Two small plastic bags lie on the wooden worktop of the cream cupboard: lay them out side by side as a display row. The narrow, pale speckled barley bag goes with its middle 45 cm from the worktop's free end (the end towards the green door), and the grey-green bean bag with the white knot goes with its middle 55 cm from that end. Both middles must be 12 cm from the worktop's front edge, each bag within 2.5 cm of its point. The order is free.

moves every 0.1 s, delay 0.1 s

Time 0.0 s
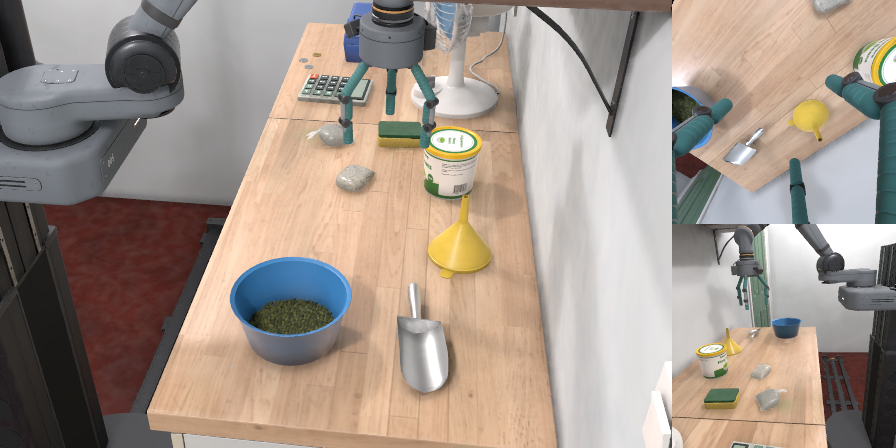C536 R520667541500600500511500599128e468566532

hold
R499503507500502500500
R496509518500504500500
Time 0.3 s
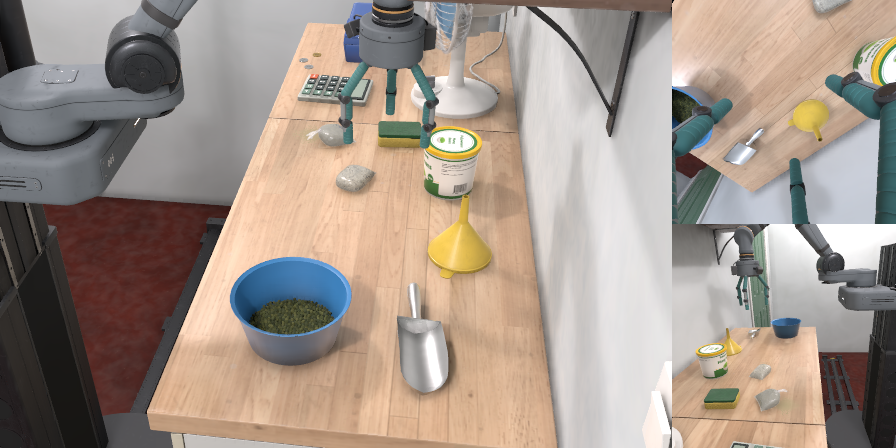C536 R519667542500600500512500599128e468566532

R494516532500505499500
R492521544500506499500
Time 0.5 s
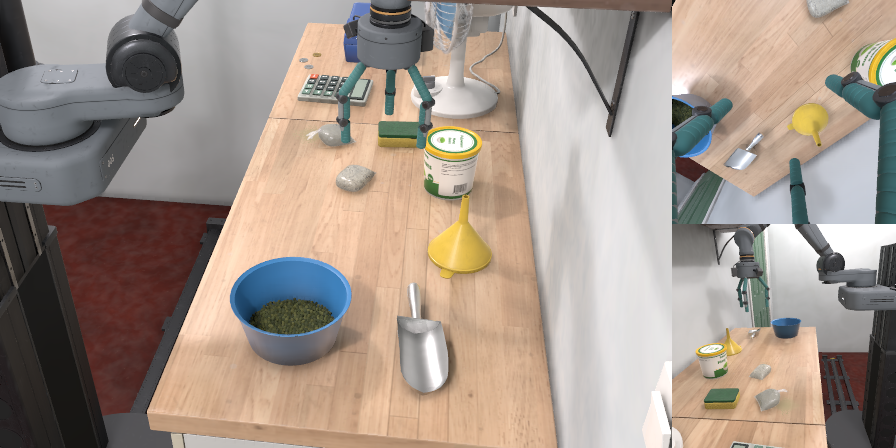C536 R518670548500600500516500599128e468567536

R491523550500507500500
R490524550500507500500
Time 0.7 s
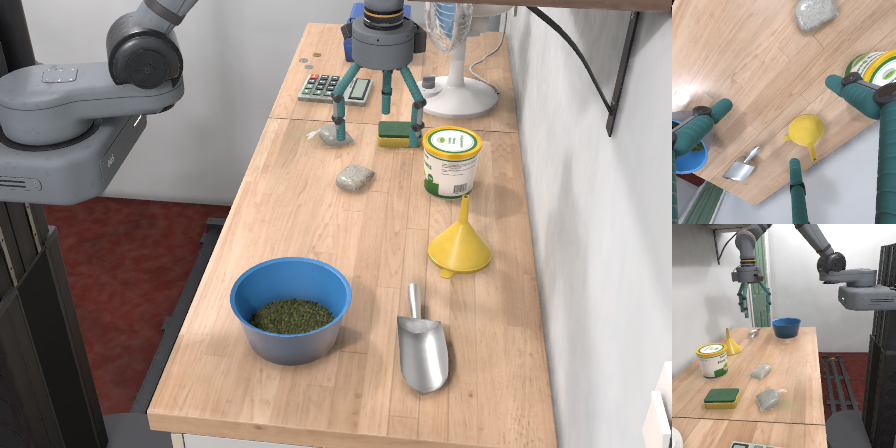C536 R516675559500600500521500598128e469569543

R491524549500507500500
R490525549500507500500
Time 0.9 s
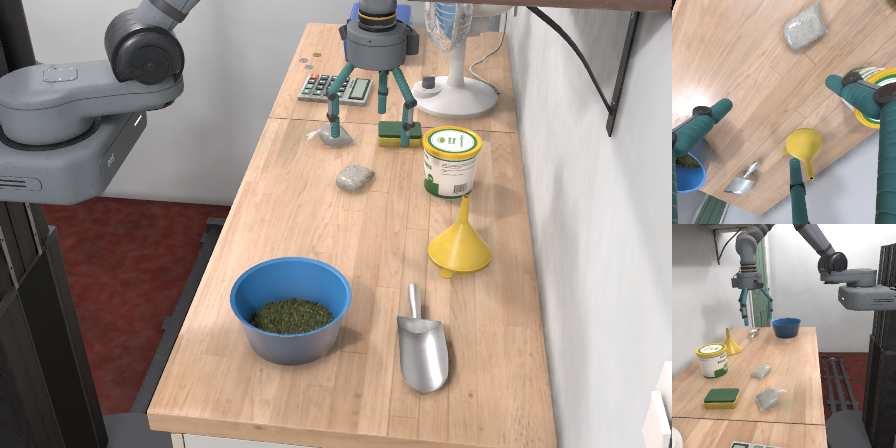C536 R514681570499600500527501596128e470572551

R491527548501507499500
R491530547501507499500
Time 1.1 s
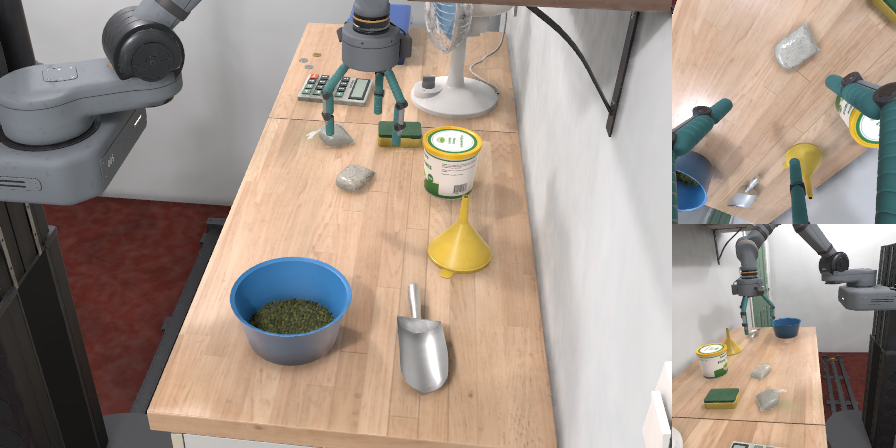C536 R512686580500600500532501595128e471576559

R492532540500507499500
R494534533500507499500
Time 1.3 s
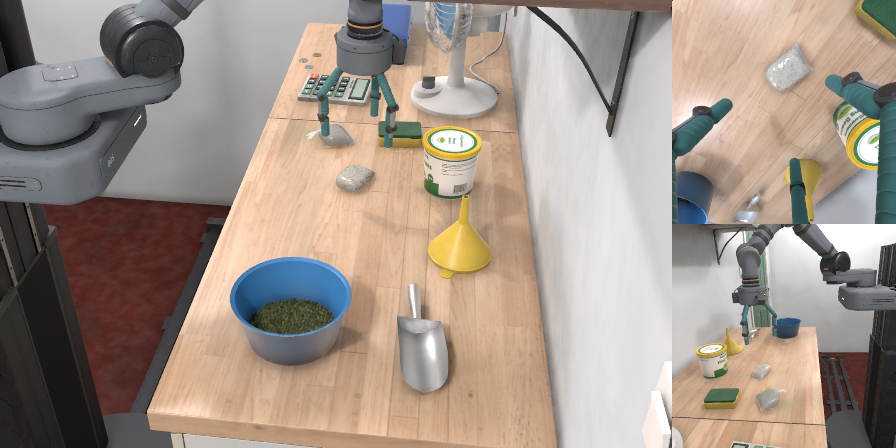C536 R510693589500600499537501593128e472581566

R497532522501507499500
R499528511501506500500
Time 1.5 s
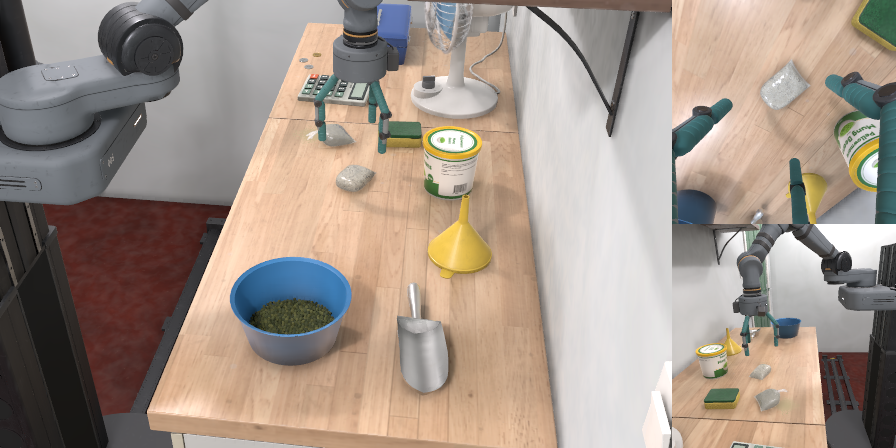C536 R508701595500600499542501591128e473586572

R500518504
R500507501501501500500
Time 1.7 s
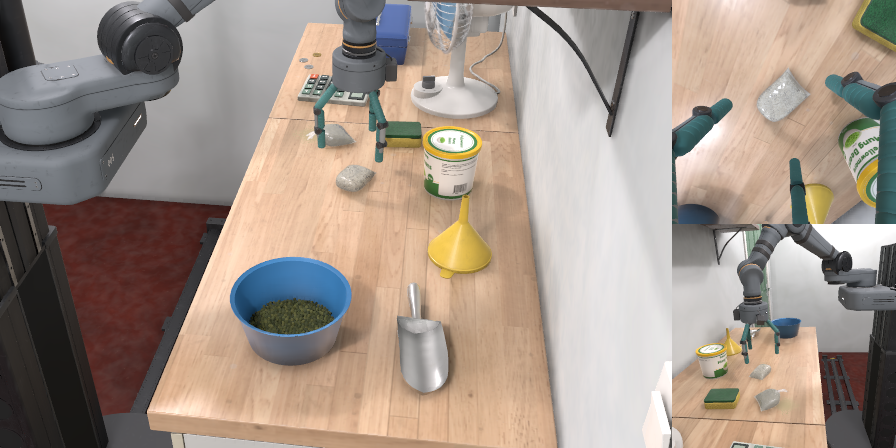C536 R508705596499600499545501589128e475589573

hold
hold
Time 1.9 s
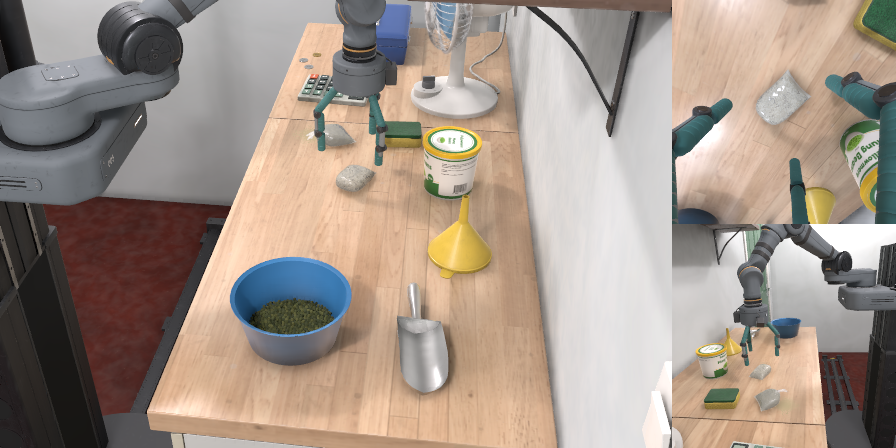C536 R509705596500600500545501589128e475589573

R500503500500500499460
R499516501500500499460
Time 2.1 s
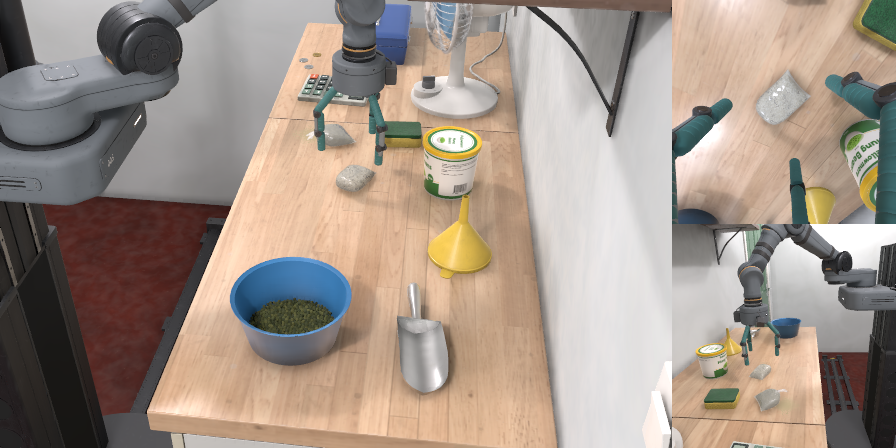C536 R509706596500600500545500589128e475589573

R498528503501499500460
R498530503501499500460
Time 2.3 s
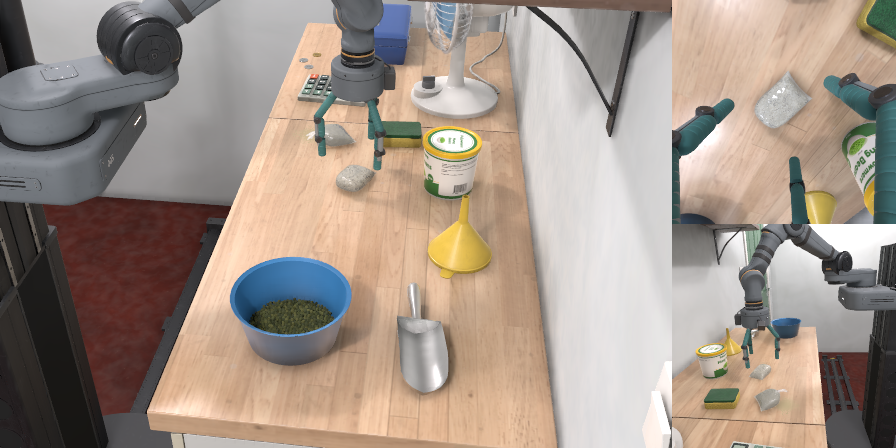C536 R508712596500600500545500590117e476593575

R500525502500500500460
R500516501500500500460
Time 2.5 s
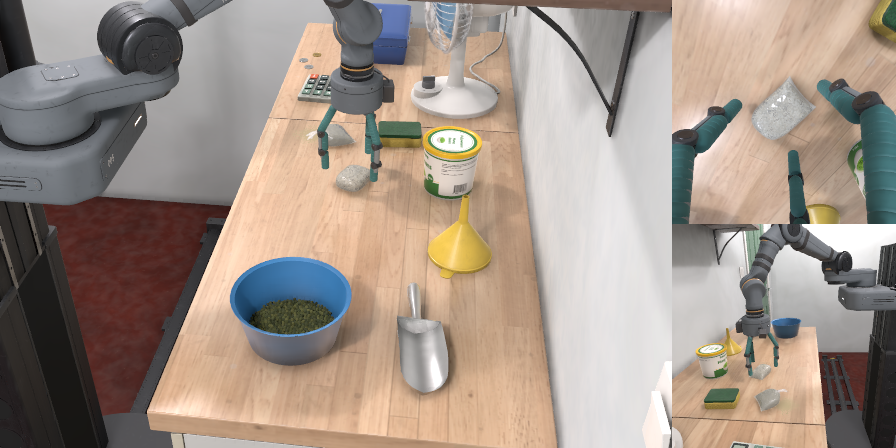C536 R508717597500600500544500590100e478597576

R500509500500500499460
R500504500500500499465
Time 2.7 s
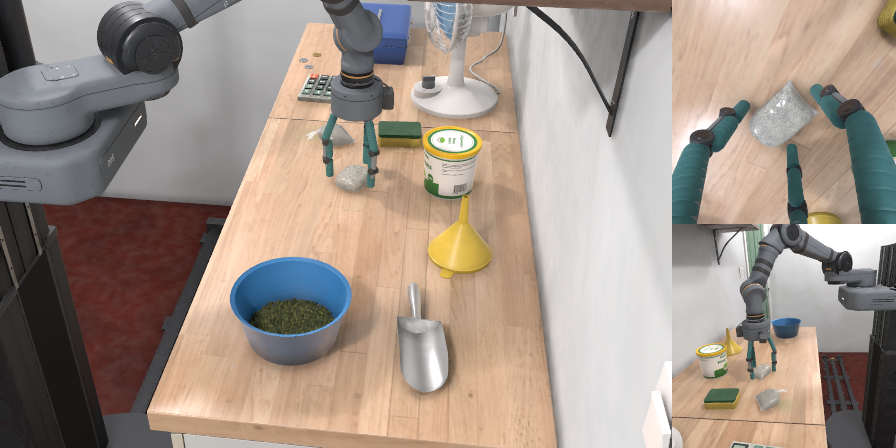C536 R508720597500600500544500590081e478599577

R500501500
hold
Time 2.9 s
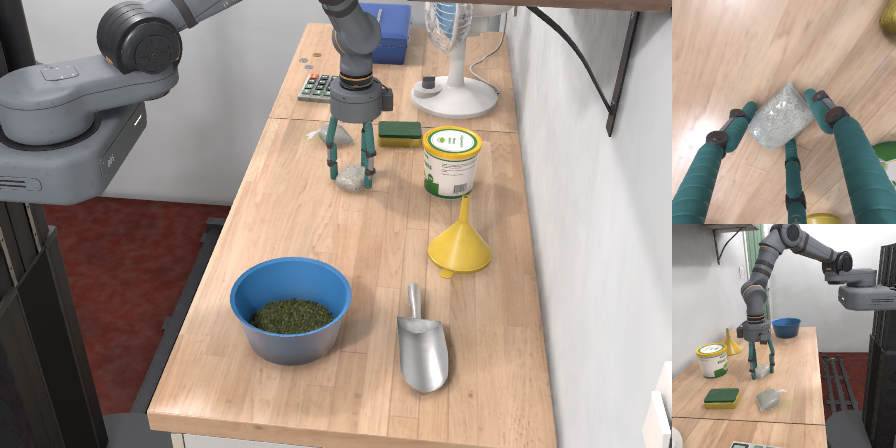C536 R508720597501600500544500590064e478599577

hold
hold
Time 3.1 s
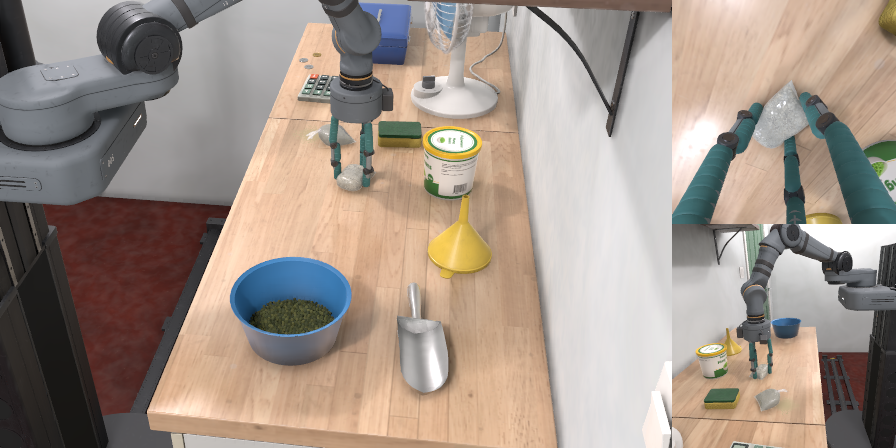C536 R508720597501600500544500590057e478599577

R500499500
R500495500
R500489500500501500500
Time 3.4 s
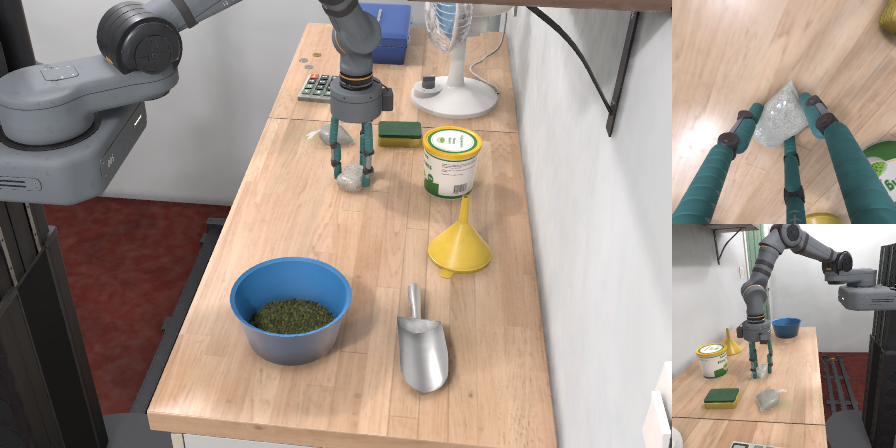C536 R508719597501600500544500590057e478598577

R499479498501505500500
R497471496500509500500
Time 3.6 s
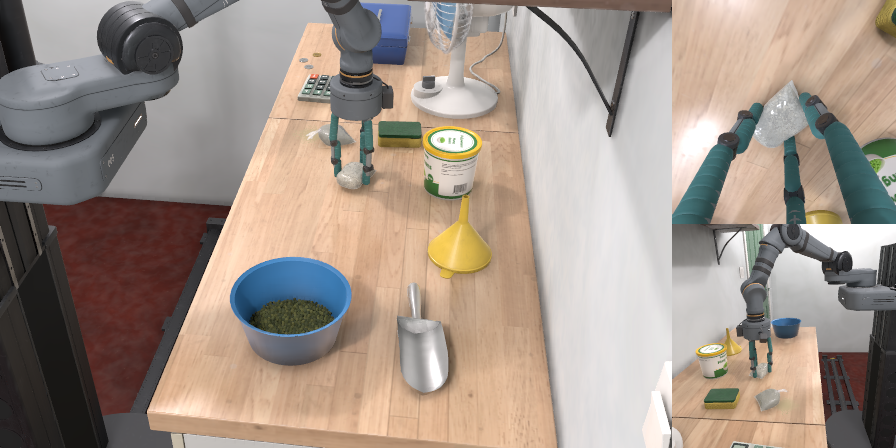C536 R508717597501600500545500589057e477595575

R494472491500513501500
R492480490500514501500
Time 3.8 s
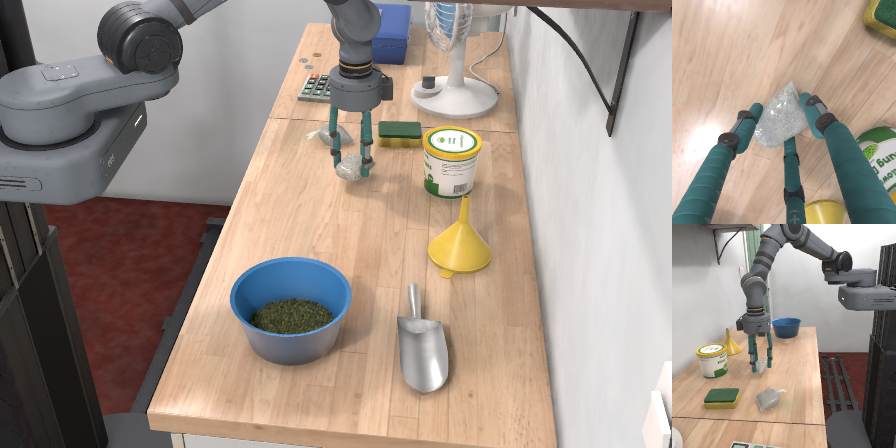C536 R507710596501600500552499585057e475589574

R495490492500510500500
hold
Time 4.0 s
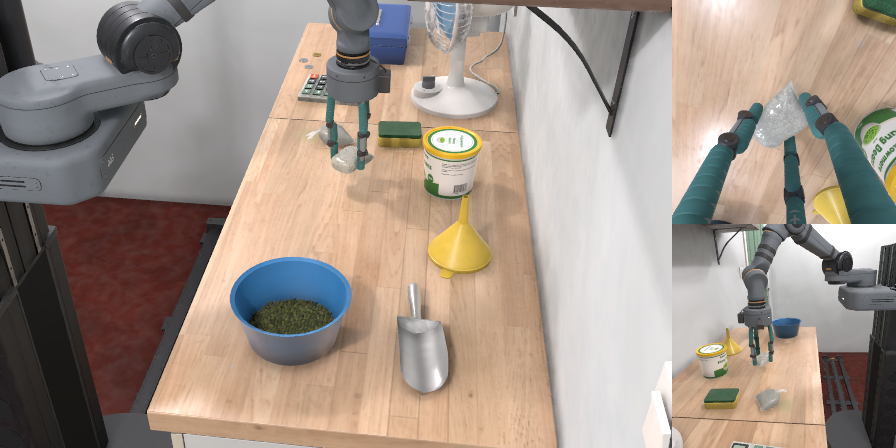C536 R505706593501600501561499579057e474586572

hold
hold
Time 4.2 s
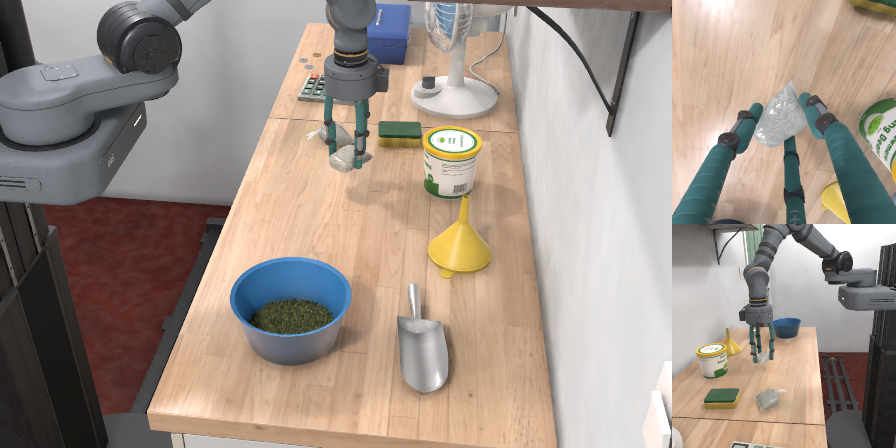C536 R505706593501600501562499578057e474586572

R500499500
hold
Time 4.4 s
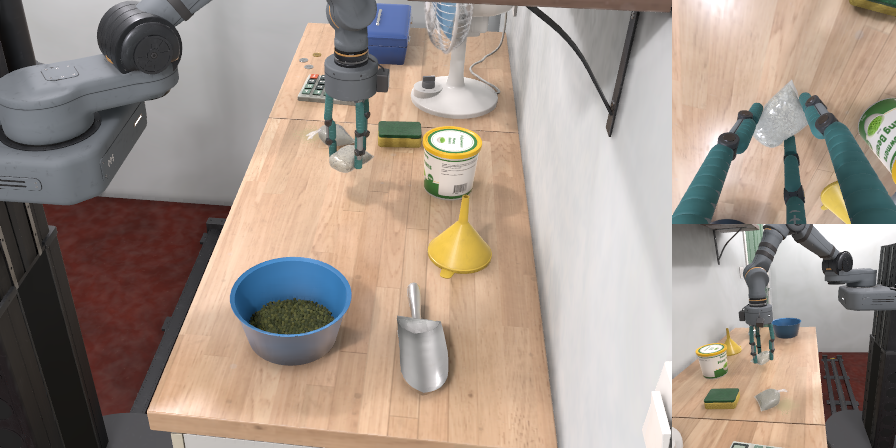C536 R505706593501600500562499579057e474586572

hold
R500500500
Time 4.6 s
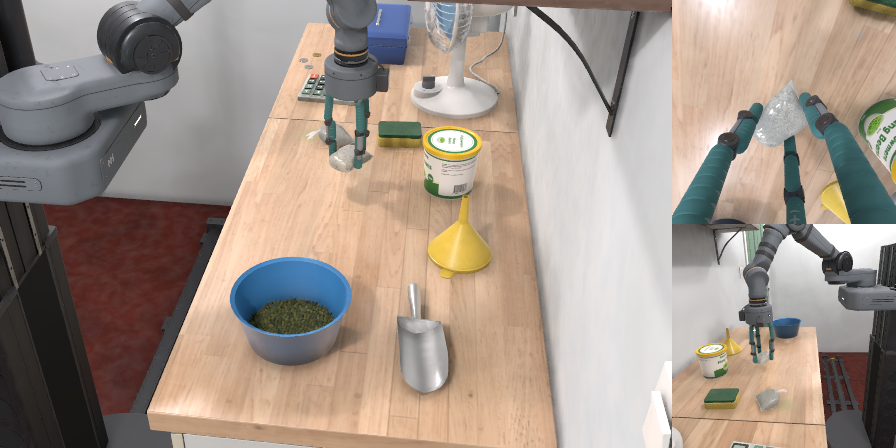C536 R505706593501600500562499579057e474586572

hold
R498500498500502501500
R494500490500508501500
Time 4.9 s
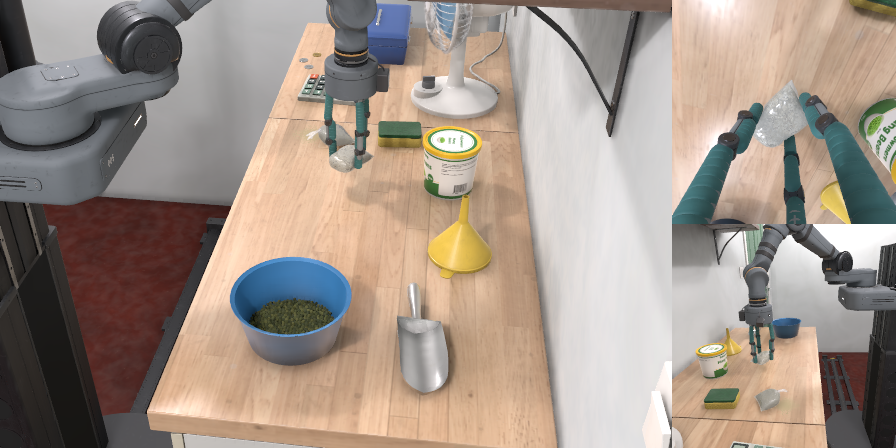C536 R505706593500600500563500578057e474586572

R488499481499514501500
R482499473499517500500
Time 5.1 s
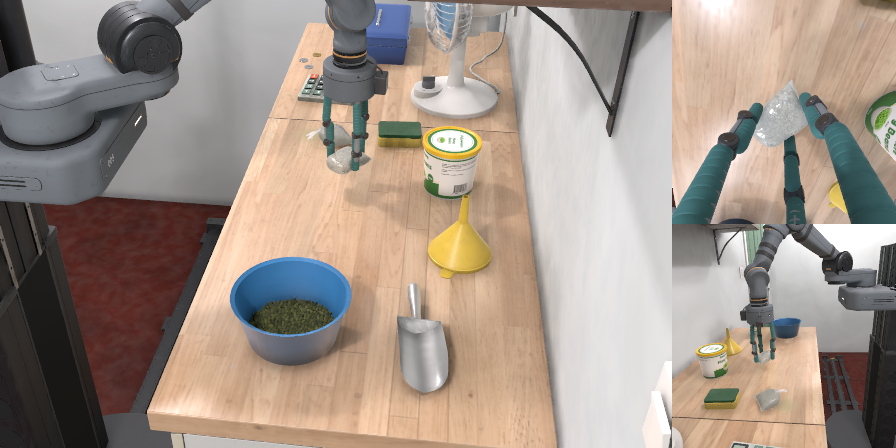C536 R503706589500600500570500571057e473585570

R478499468500518500500
R477499465500519500500
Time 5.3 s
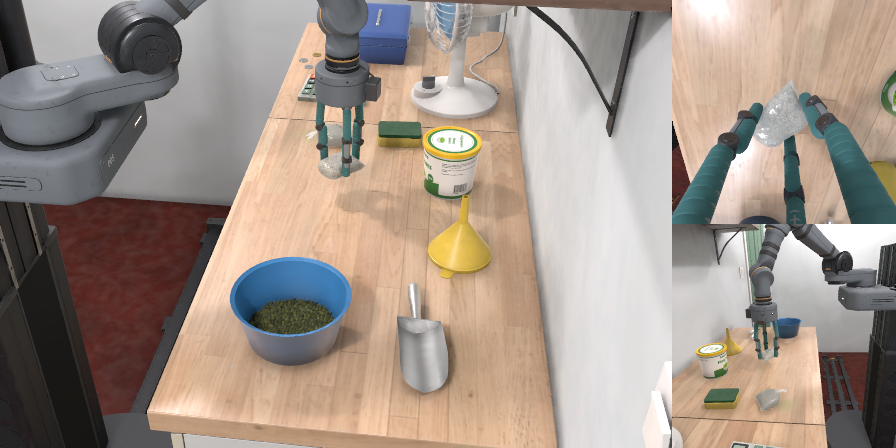C536 R498706582500600500579500561057e472581567

R477499464500520501500
R477500465500520501500
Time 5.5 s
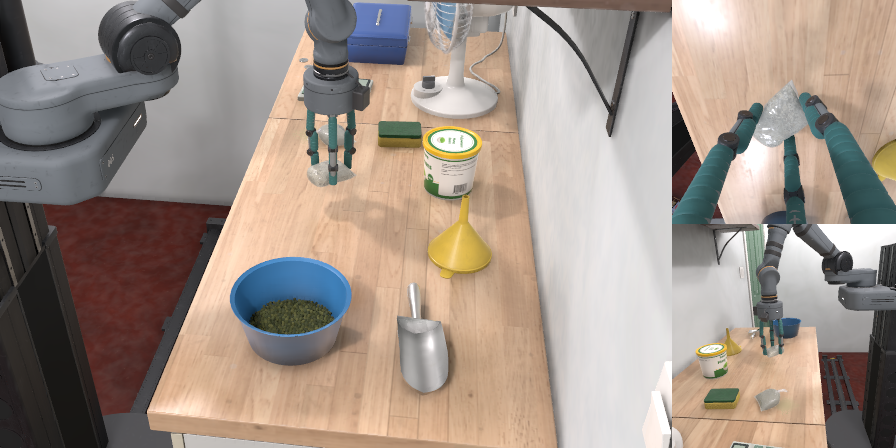C536 R493706574500600500587500549057e472578563

R477500465499519501500
R477499465499519501500
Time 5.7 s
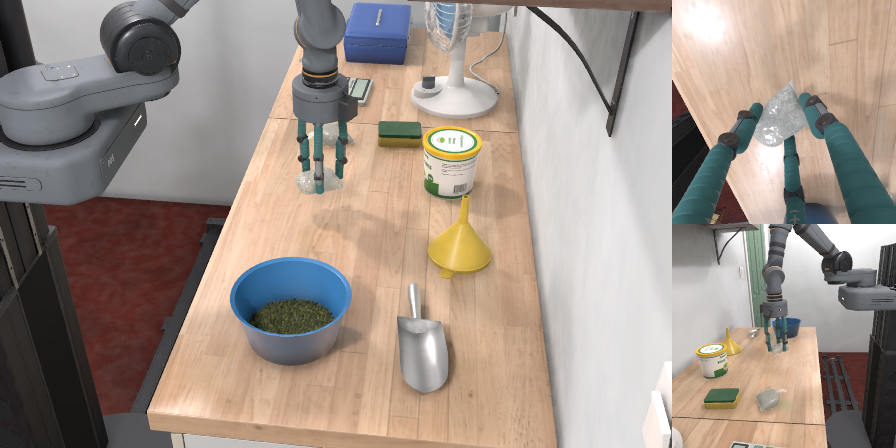C536 R489706567500600500594500535057e471576559

R478500467499518500500
R481502471499516500500
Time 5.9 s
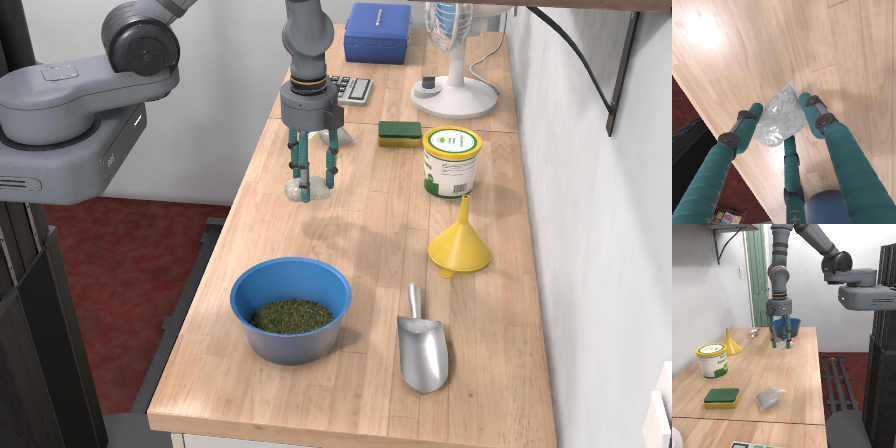C536 R484706559500600500598500522057e471574555

R483504475500514501500
R485508478500515501500
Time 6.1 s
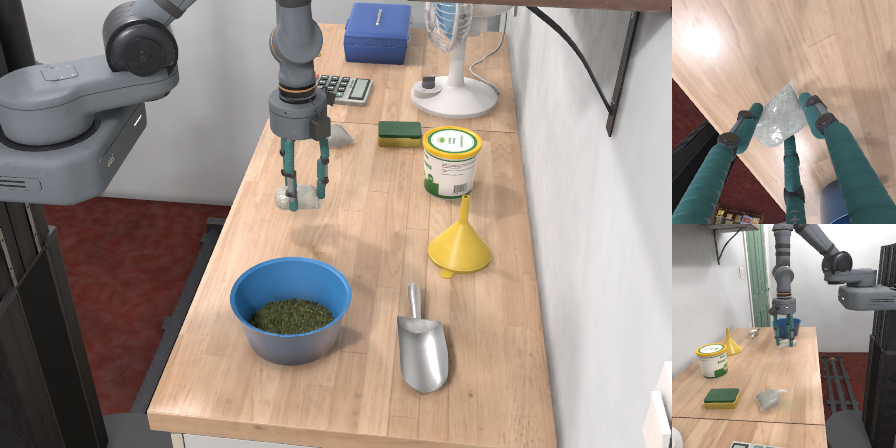C536 R480707554500600500599500511057e472574551

R488517481499517501500
R492523487499516500500
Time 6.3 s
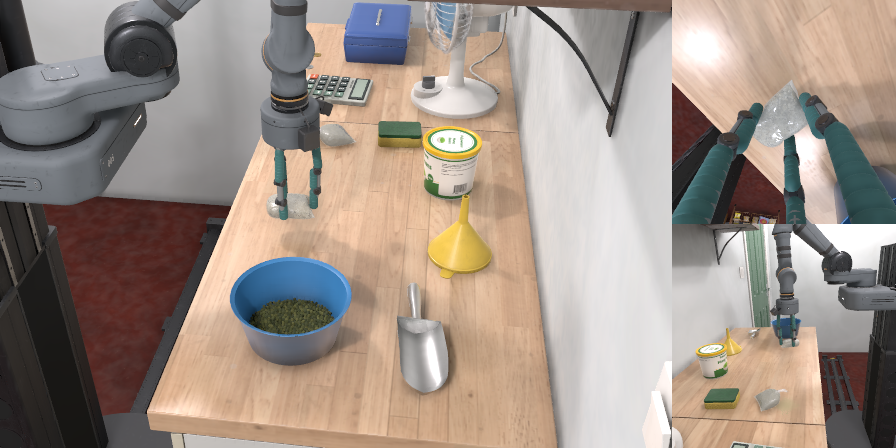C536 R477710550499600500600501499057e476577549

R496523494499511500500e511522496
R498519498500505500500
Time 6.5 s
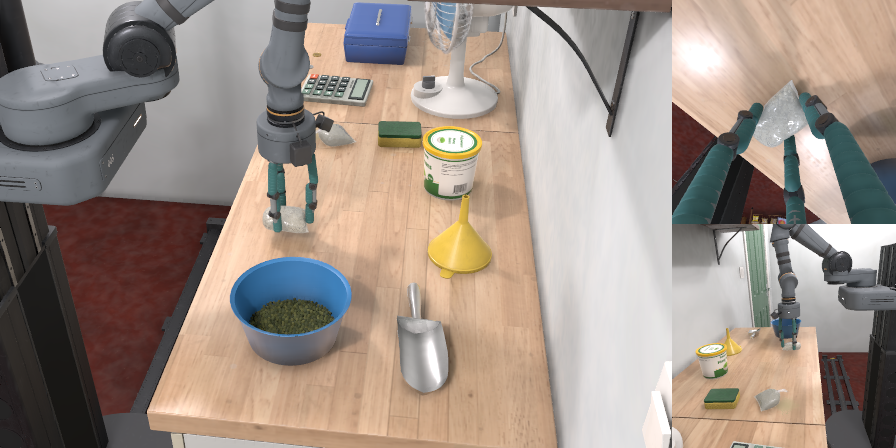C536 R477715548499600500599501489057e479582548

R499513500
R500507500
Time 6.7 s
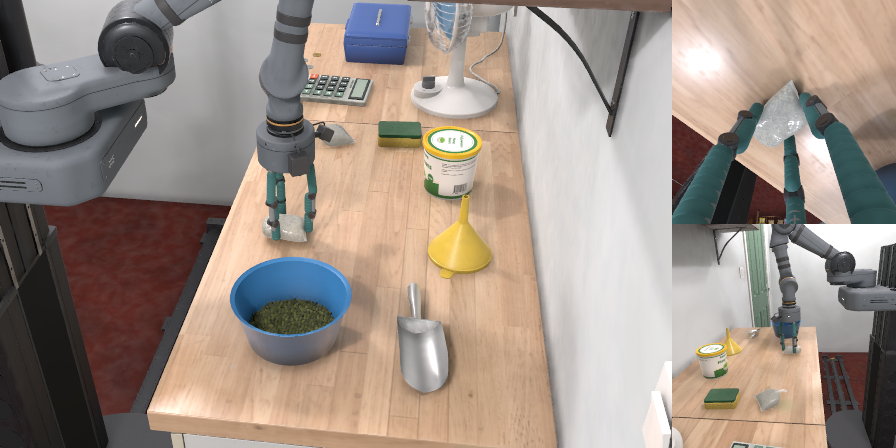C536 R476718548499600500599501488057e480586548

R501503500
R500501500
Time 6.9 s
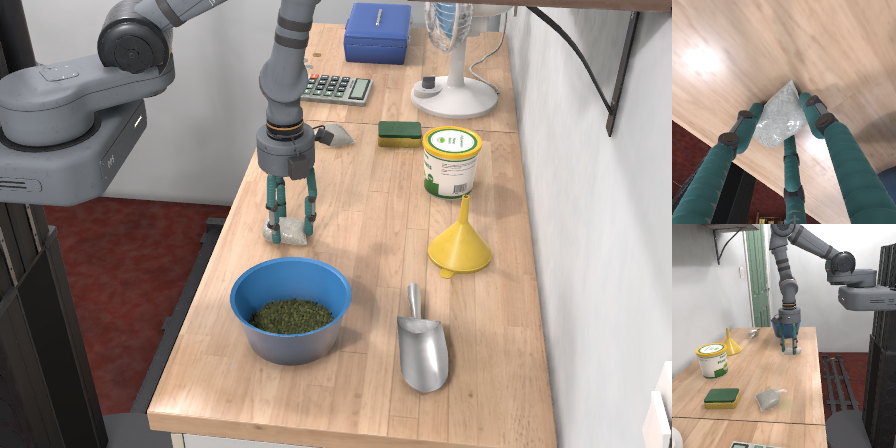C536 R476719548499600500599501488057e481586548

hold
hold
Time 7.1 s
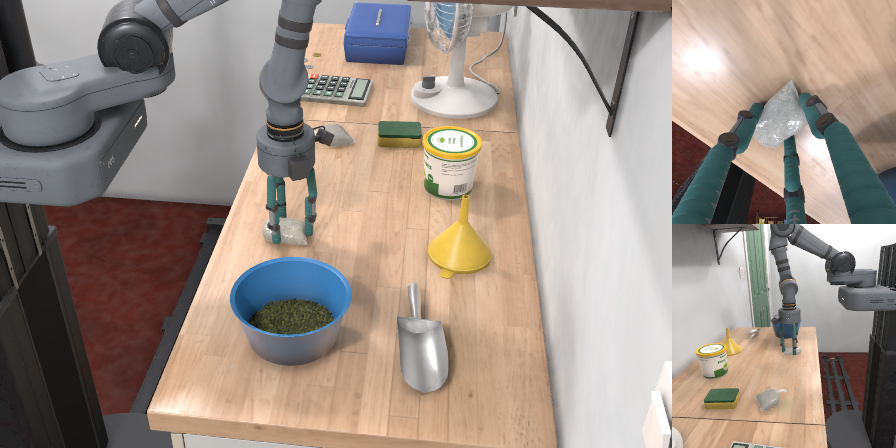C536 R476719548500600500599500488057e481586548

hold
hold
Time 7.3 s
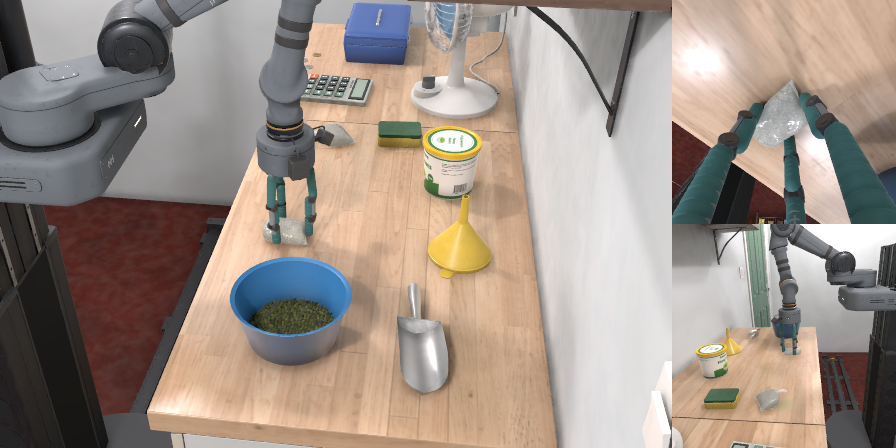C536 R476719548500600500599500488057e481586548

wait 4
R500499500500501500540
R500498500500501499540
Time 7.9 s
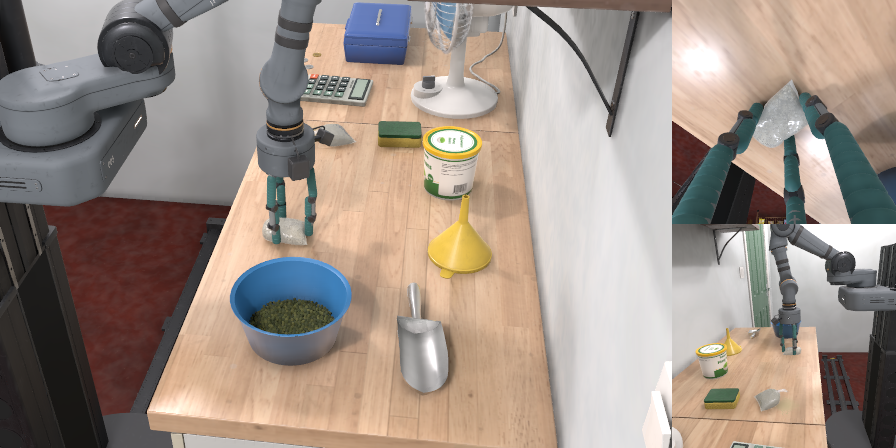C536 R476719548499600500599500488057e481586548

R500498500500500499540
R500497500500500500540
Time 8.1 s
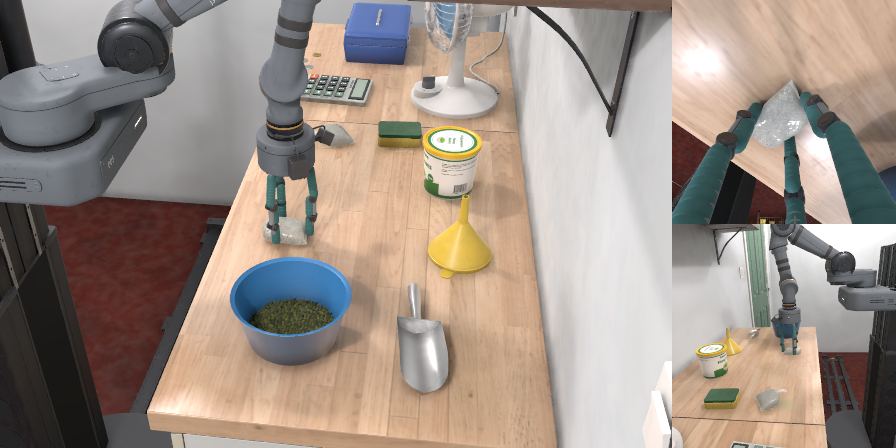C536 R476719548500600500599500487066e480586548

R500489500500500500540
R501479501500499500540
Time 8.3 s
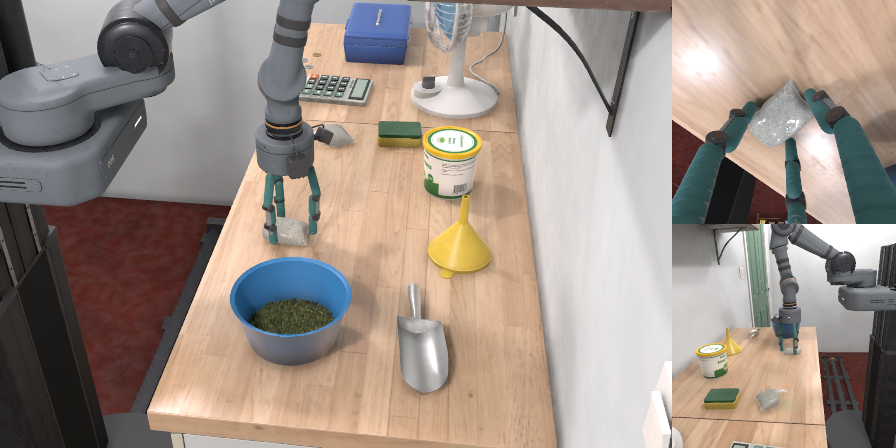C536 R476718548500600500599500487081e479584548

R502469507500497500540
R503466516500495501534
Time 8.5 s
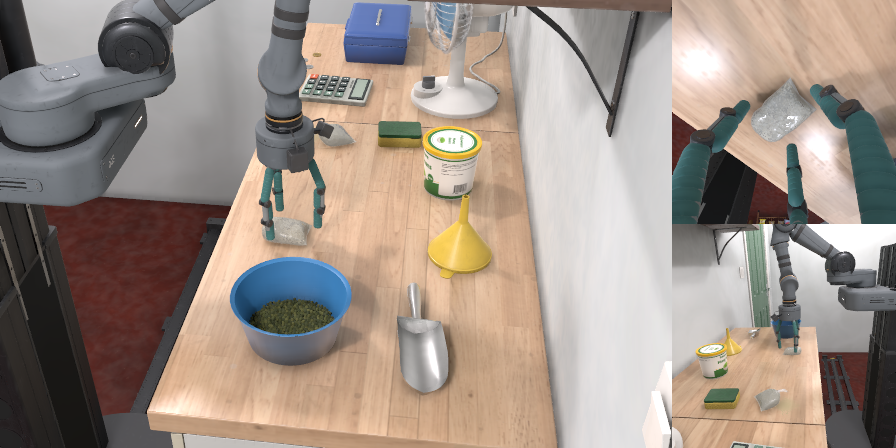C536 R477712548500600500599500489099e474577549

R507477532500493501500e466484526
R512491547500492500500e475500538
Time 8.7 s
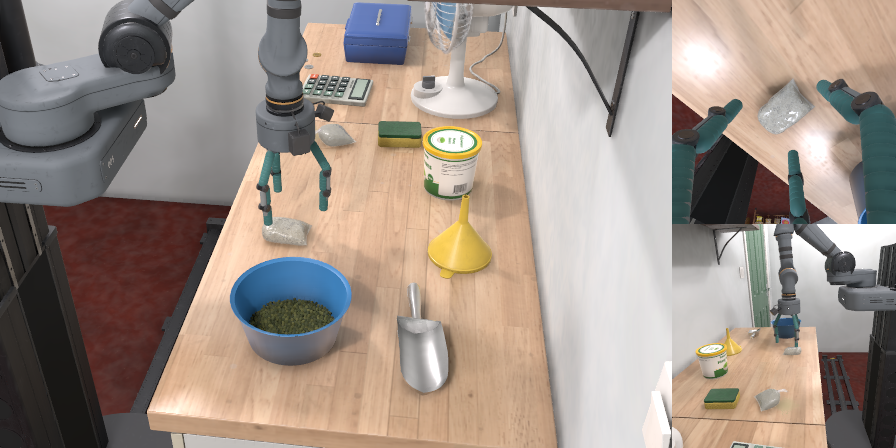C536 R477705552500600500600500493117e467573553

R512499555500492500500e486506541
R513502556500491500500e495509539
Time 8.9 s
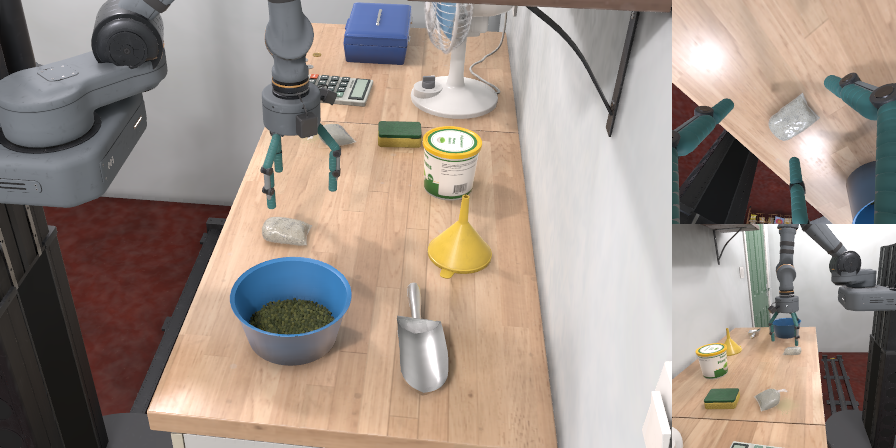C536 R480704564500600500600500499128e463574562

R514503554500491500500
R514502555500491499500
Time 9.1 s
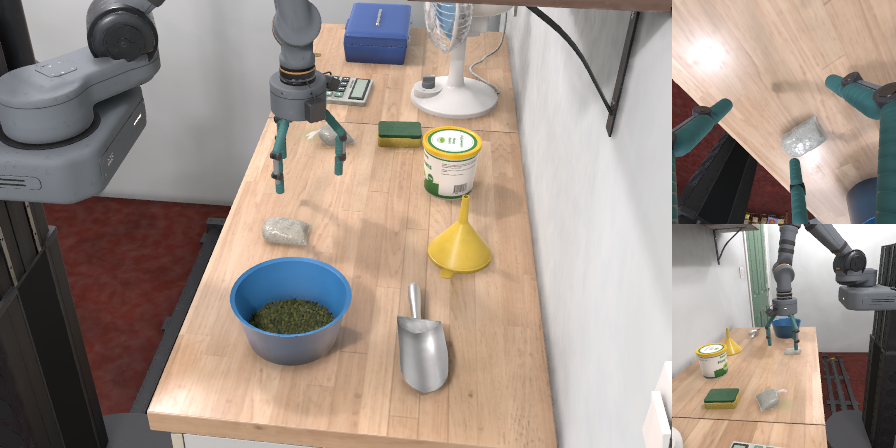C536 R483705575499600499600501506128e463577570

R513501557501491499500
R513501557501492500500
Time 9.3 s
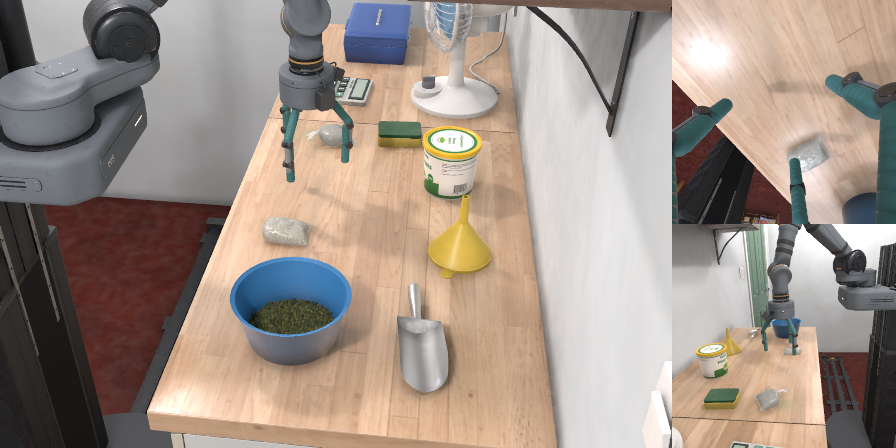C536 R485705587500600499599500512128e461579577

R514502555501492500500
R514502554501491499500
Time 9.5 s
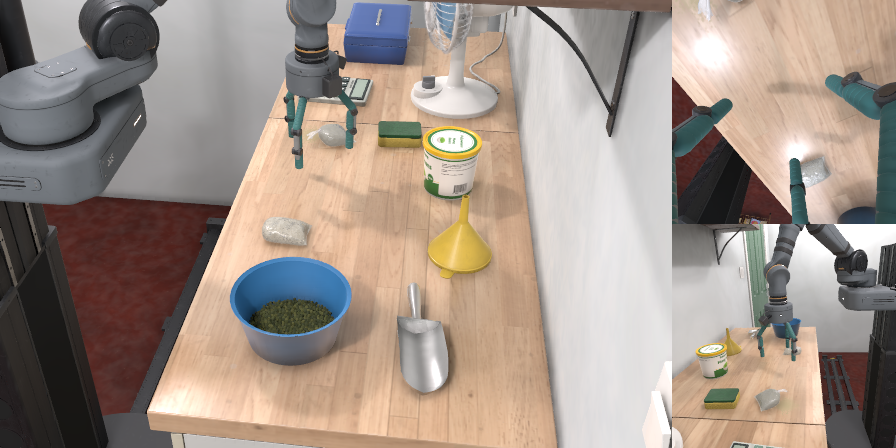C536 R488705600499600499598501518128e461584584

R513502555501491499500
R513501555501491499500
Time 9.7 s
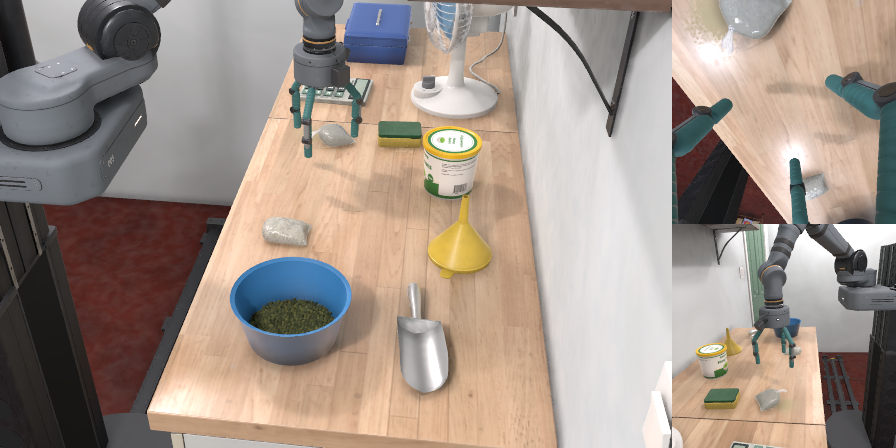C536 R491706611499600499597501525128e461589590

R513501551501492499500
R513502545501492500500
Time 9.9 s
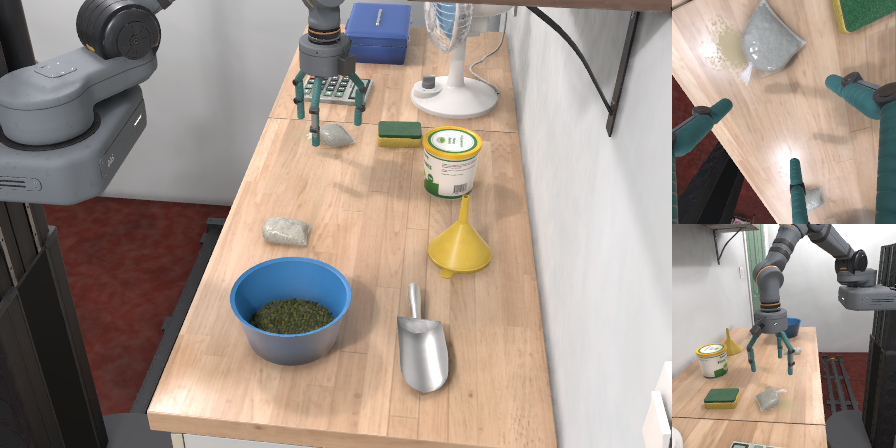C536 R493706623500600498595501531128e460595595

R511501536502492500500
R508501526502494499500
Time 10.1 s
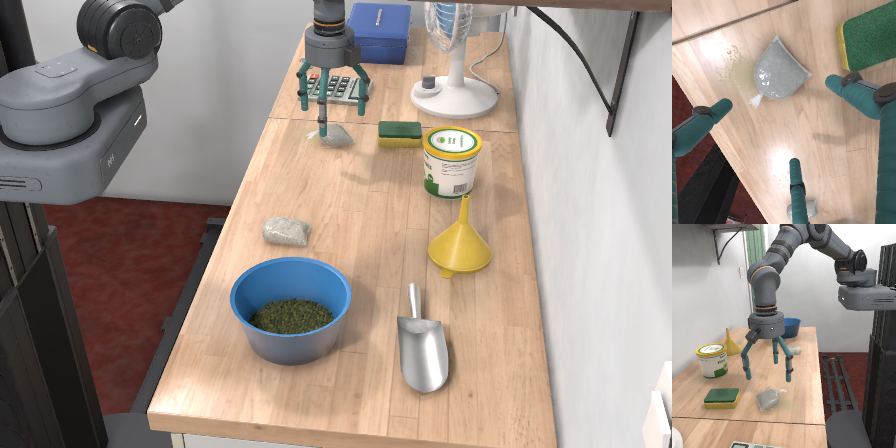C536 R495706632499600498593502537128e461601599

R505500515501497499500
R502500506501499499500
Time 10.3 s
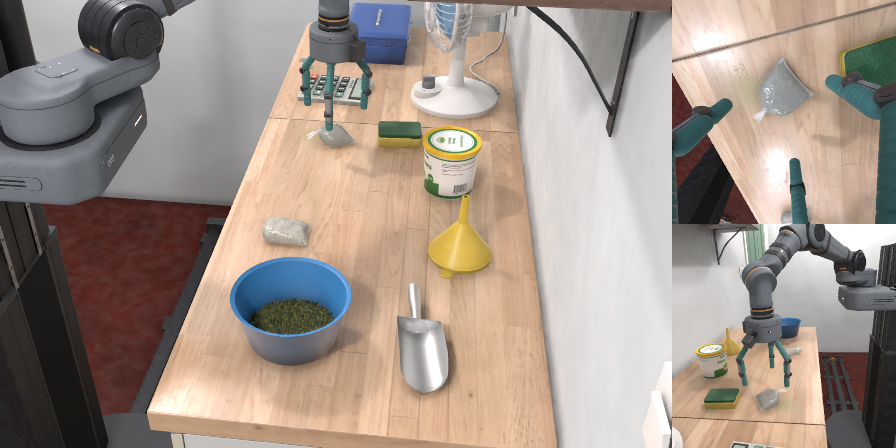C536 R496707637499600499592501540128e461605600

hold
hold
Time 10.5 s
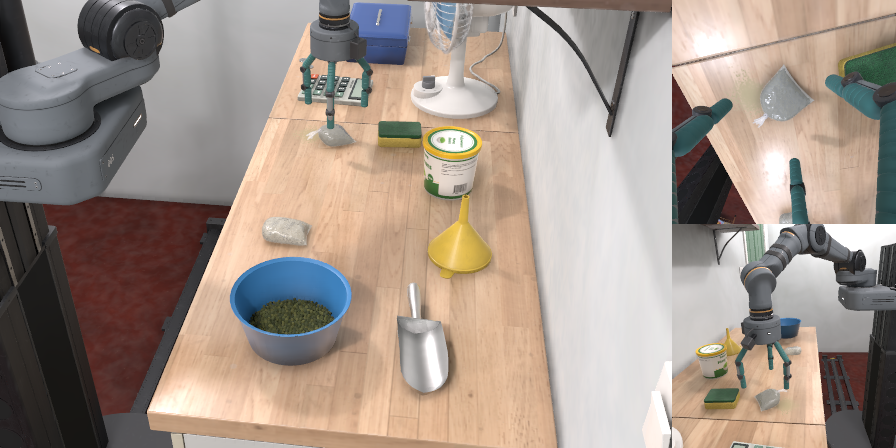C536 R497707637500600499591500541128e461604600

hold
hold
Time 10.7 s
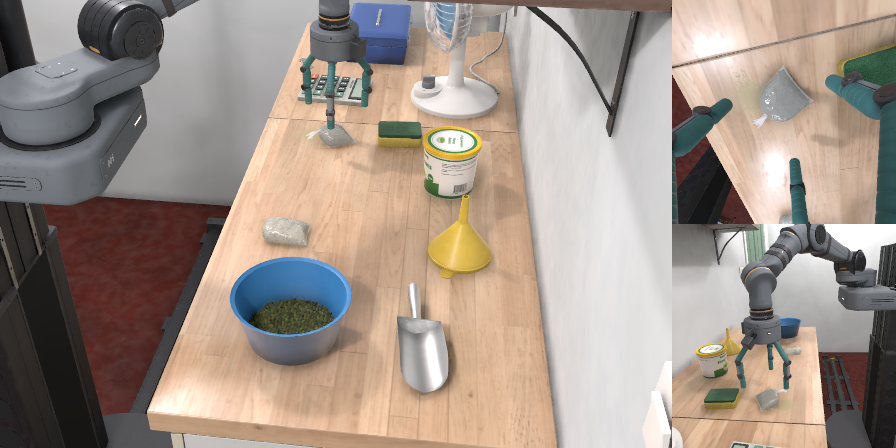C536 R497707637500600500591500540128e461604600

R500514503500500500460
R500527505500500500460
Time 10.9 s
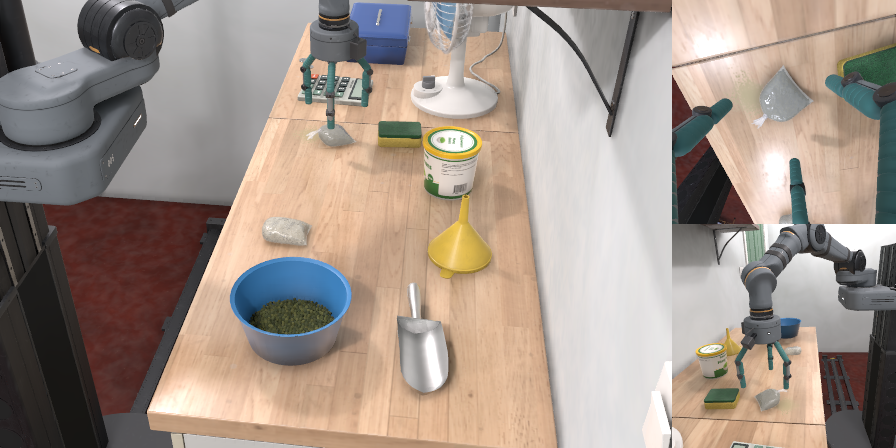C536 R497707637500600500591500540128e461606601

R500530505500500500460
R501523503500501500460
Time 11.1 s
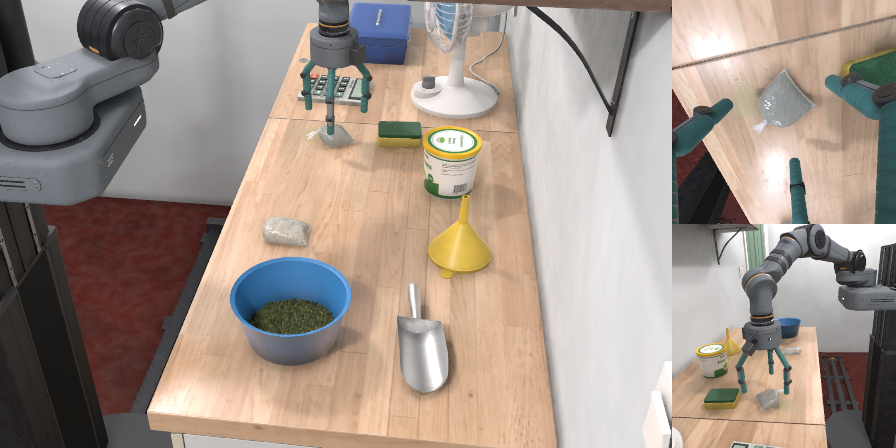C536 R497714639500600499591500541122e462612602

R501515501501501500460
R500508500501500500460
